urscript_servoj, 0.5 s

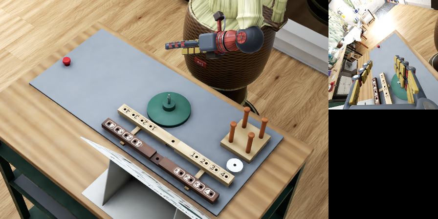R joints -39 5 33 91 -47 89 -2, 488 108 1165, 12 -84 -54, -81 23 -53, 66. Torso joints 246. Camera 1472 869 2346, -49 -41 -77, -64 77 0
servoj([-0.6734, 0.0945, 0.5828, 1.5844, -0.8141, 1.5565, -0.0362])
rq_move(127)
set_torso([0.246])

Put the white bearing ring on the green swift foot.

servoj([-0.7163, 0.2713, 0.5416, 1.3449, -0.6096, 1.5117, 0.2298])
